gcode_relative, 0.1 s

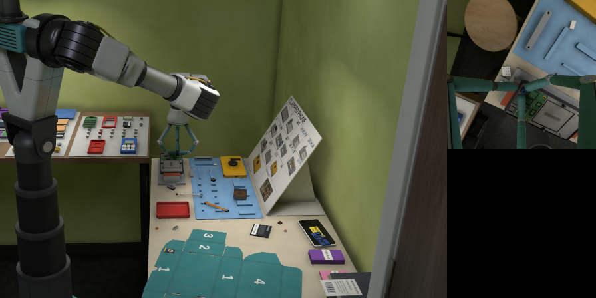R 569 -84 822, 0 1 -100, -76 -65 0, 15, tips 0 -15 167, 12 7 167, -12 7 168. Base. Camera -912 -1261 1677, 77 50 -39, 56 -82 4

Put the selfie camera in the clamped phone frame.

G91 G1 X-0.2 Y-0.3 Z4.2 A0.0 B0.0 C0.0 S18.7
